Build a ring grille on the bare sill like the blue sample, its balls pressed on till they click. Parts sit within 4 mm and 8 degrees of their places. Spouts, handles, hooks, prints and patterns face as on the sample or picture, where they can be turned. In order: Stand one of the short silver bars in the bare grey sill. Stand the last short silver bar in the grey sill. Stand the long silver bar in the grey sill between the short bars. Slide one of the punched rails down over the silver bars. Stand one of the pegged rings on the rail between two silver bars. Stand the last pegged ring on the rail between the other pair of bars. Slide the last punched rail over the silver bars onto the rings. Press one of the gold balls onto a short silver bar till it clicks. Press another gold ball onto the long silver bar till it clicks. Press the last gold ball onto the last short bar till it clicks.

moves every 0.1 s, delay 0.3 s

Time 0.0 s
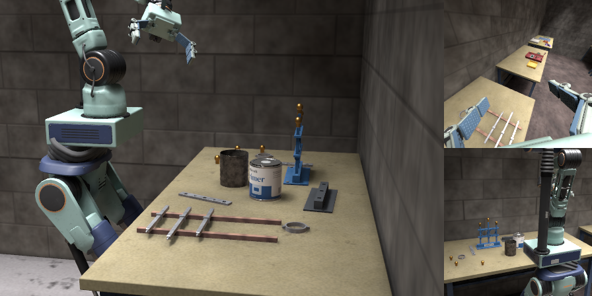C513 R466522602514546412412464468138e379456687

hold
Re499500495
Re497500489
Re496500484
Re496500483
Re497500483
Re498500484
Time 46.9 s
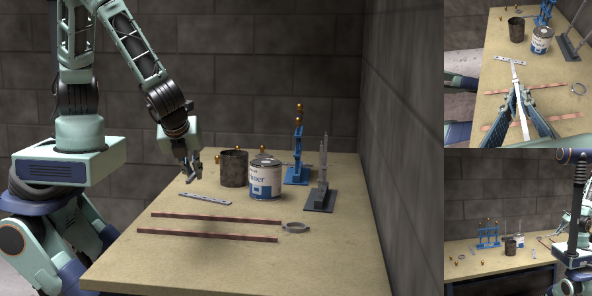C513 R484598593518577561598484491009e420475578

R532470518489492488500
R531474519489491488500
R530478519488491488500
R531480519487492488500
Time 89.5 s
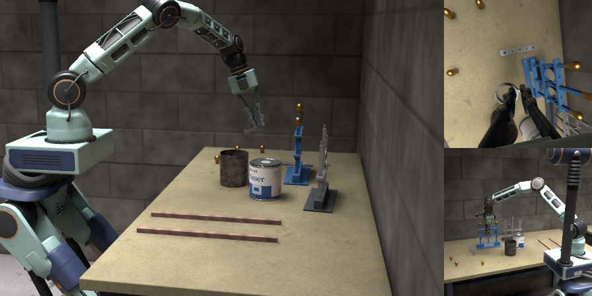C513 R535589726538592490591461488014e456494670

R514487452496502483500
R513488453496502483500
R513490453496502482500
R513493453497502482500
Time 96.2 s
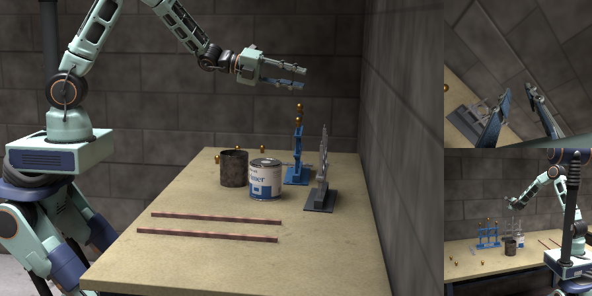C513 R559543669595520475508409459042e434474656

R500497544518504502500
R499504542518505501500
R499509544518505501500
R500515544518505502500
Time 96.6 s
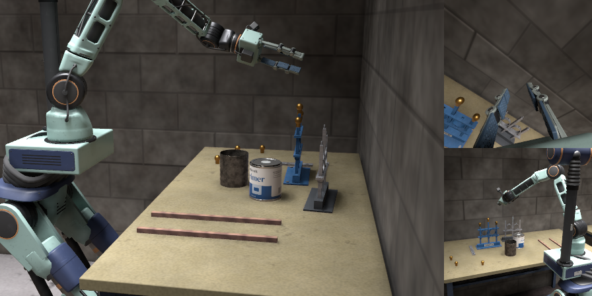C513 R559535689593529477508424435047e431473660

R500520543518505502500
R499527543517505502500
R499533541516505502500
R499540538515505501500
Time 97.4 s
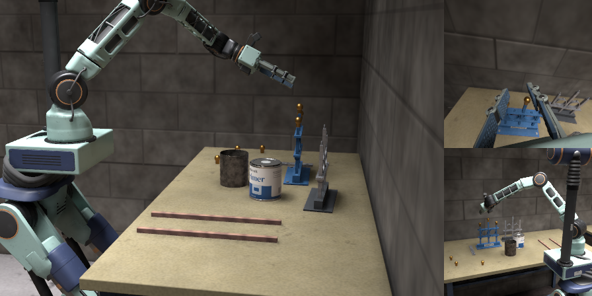C513 R559553724587545481497465406047e446487675

R499549522509504501500
R499550521508504501500
R500551521508503501500
R500552519507503501500
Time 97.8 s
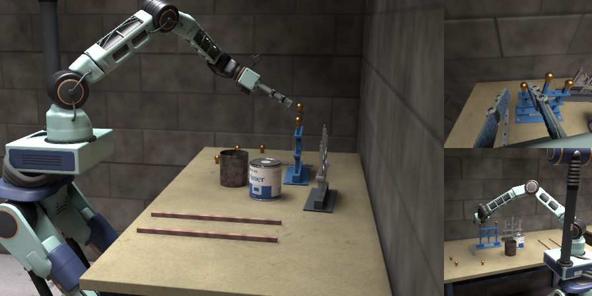C513 R559577737585550482490482402047e454500684

R500552517507502501500
R499550516506502501500
R499545514505502501500
R499538510504502501500
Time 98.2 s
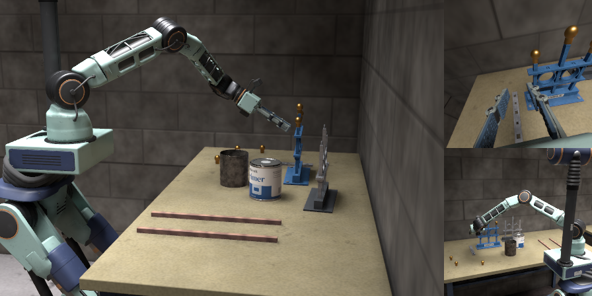C513 R559596745583553483485492401047e460515693

R500527506
R500515502
R500508500
R500502500
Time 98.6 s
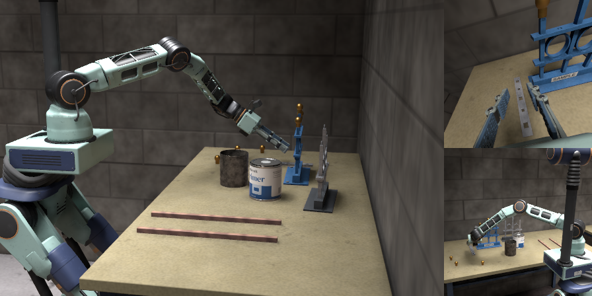C513 R559617751581556484481499402047e462530699

hold
R500500500501500500500
hold
hold
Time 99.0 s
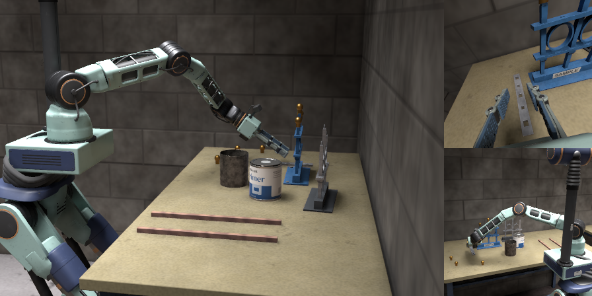C513 R559621752582556484481500402047e463534700

R500506500
R500512500
R500516500
R500515500
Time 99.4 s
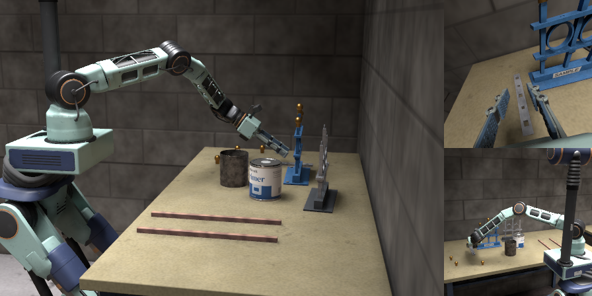C513 R559621752582556485481501402047e463534700

R500512500
R500507501
hold
hold
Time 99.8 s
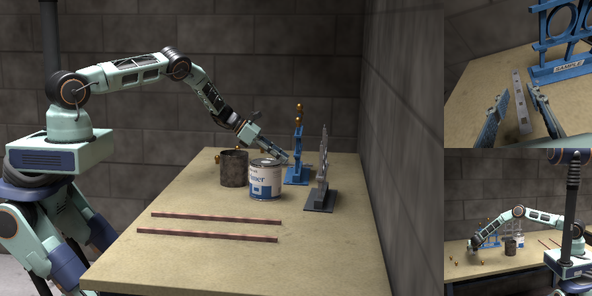C513 R559628751581556485481501402047e463538701

R500500500499499500460
R500501500499500500460
R500501500500500500460
R500500500501500500463
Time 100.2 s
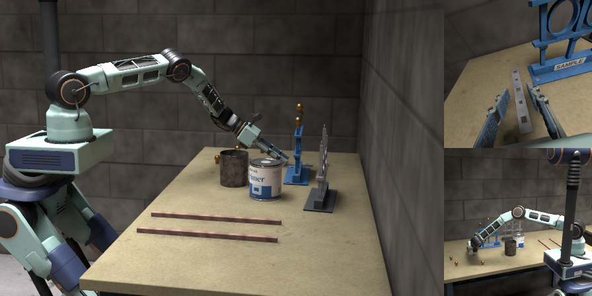C513 R559629752582556485481500402047e463540702

hold
hold
hold
hold
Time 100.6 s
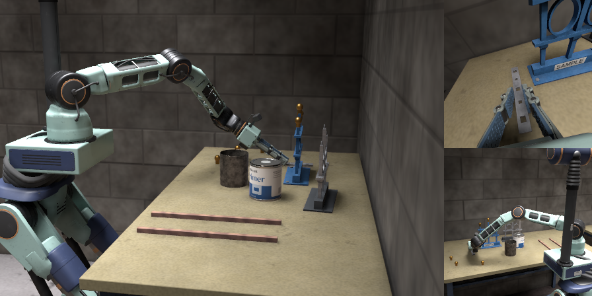C513 R559629752582556485481501402023e463540702

hold
hold
R500498500
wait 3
R499493500
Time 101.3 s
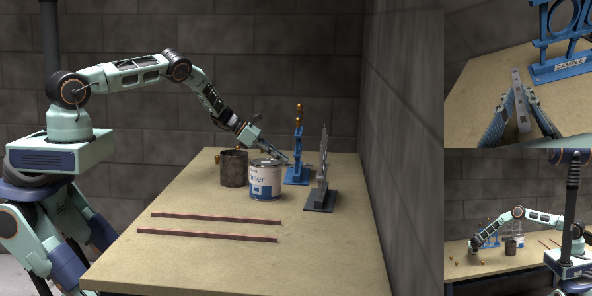C513 R559629752582556485481501402022e463540702

R499487500
R500477500
R501472499
R500476499
R500484500
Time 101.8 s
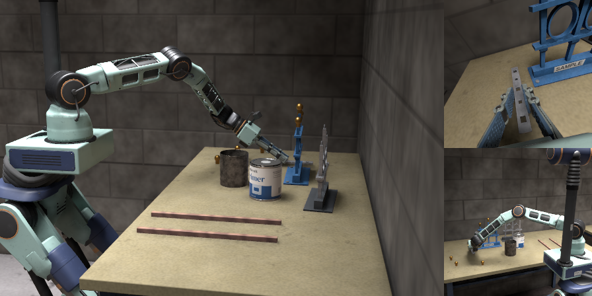C513 R559626752582556485482501402022e463537701

R500492500
R500497500
R500499500
hold
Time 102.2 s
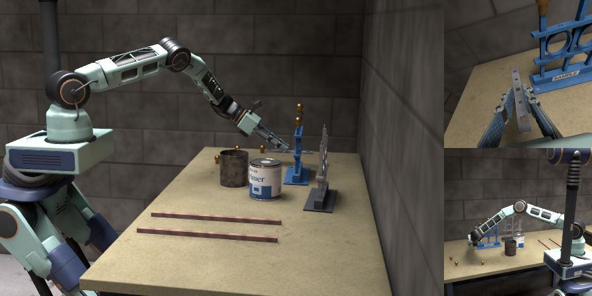C513 R559617751581556485482501402022e463530699

hold
hold
hold
R500500500
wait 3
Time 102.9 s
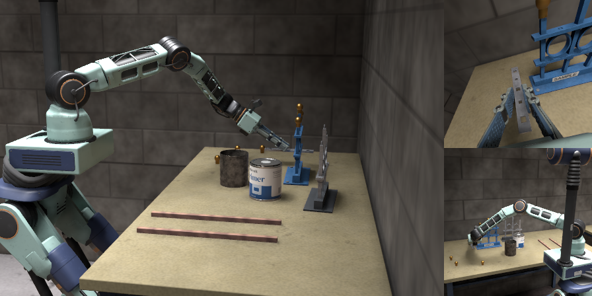C513 R559616751582556485481501402022e462530699

B501502500
B504505500
B507510500
B511516500
B515521500
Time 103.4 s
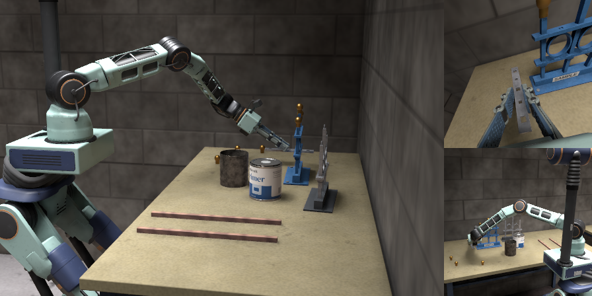C513 R559616752582556485482501402022e463530699

B518526500
B520529500
B522532500
B523534500
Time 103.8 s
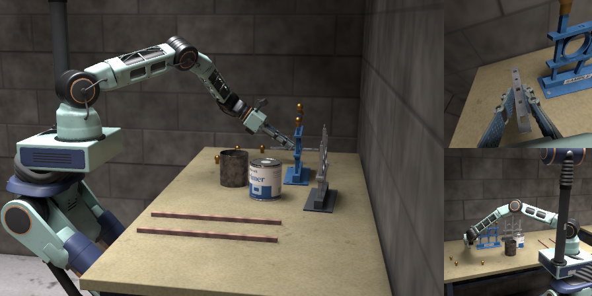C513 R566616758582556485482501402022e468530705

B524535500
B525536501
B524535501
B523534500
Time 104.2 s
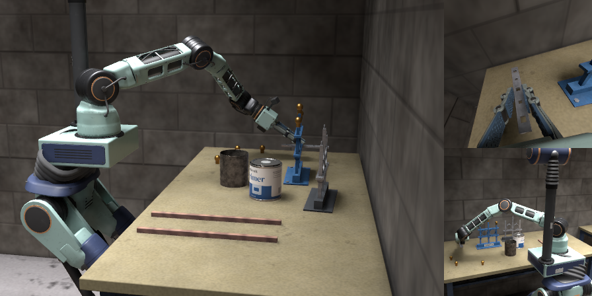C513 R578616771581556485482501402022e480530717

B522532500
B520528500
B517524500
B514521500
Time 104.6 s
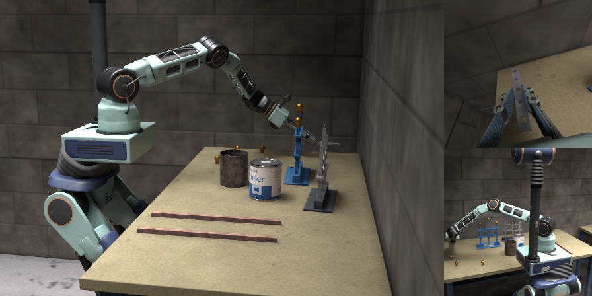C513 R591616784582556485482501402022e493530730

B511516500
B507510500
B503505500
hold
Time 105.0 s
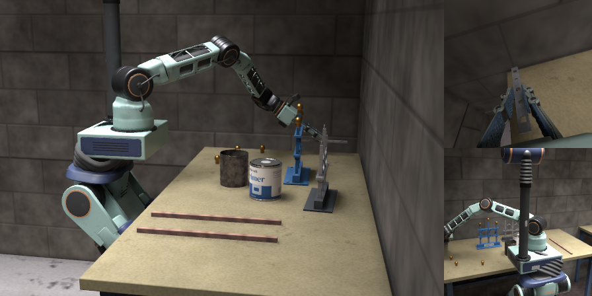C513 R600617793581556485482500402022e503530740

hold
hold
hold
R499493495501501499500
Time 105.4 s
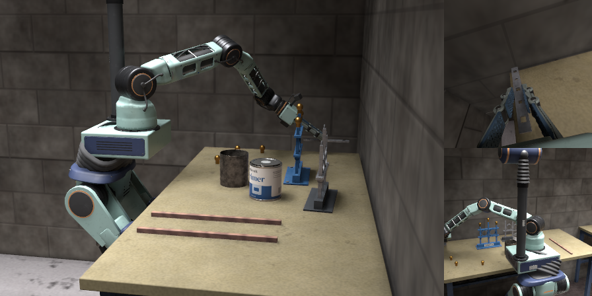C513 R602616795582556485482501402022e505530742

R498485488502503499500
R497473478503506499500
R495465470503508499500
R495460464504510499500
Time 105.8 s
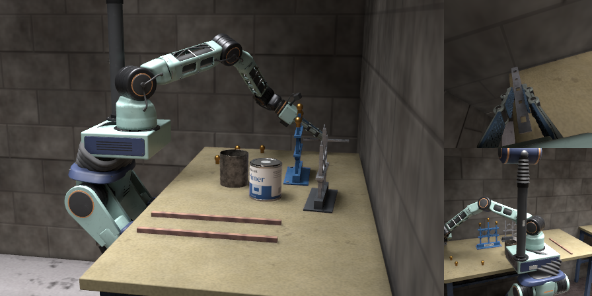C513 R601616794582556485481501402022e505529742

R495461462505510499500
R495463461505511499500
R494463459505512499500
R494465458504512500500
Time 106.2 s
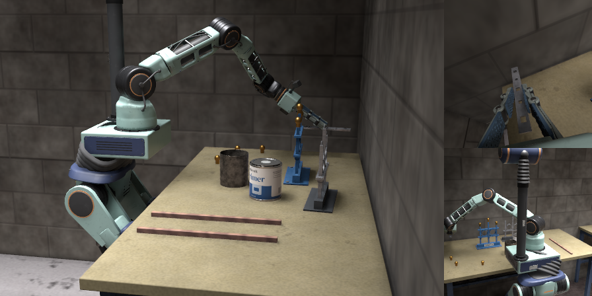C513 R599602782581555479471507405022e504515734

R494467456504512500500
R494469455505513500500
R493471454505514500500
R493474453505514501500
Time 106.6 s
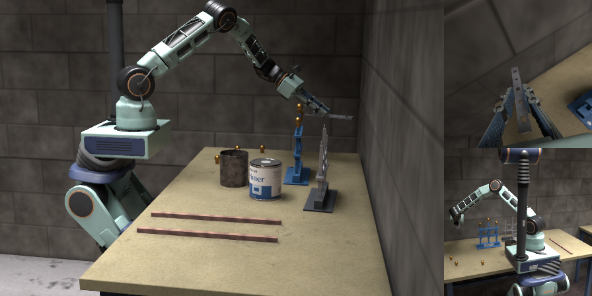C513 R597586764577556471456514411022e500500723

R493475451504515501500
R493476451504516502500
R492478450504516502500
R492479449503516502500
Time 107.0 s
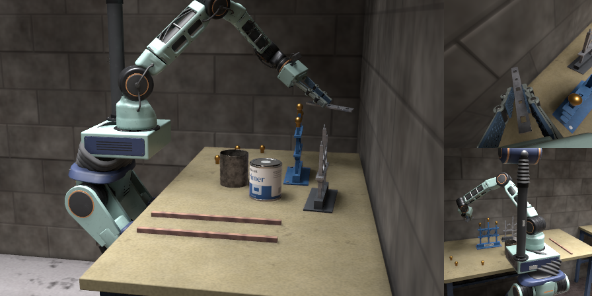C513 R593572741569560459437521425022e494490713

R492480448502517503500
R493482449501518503500
R493484449501518503500
R492487449500519504500
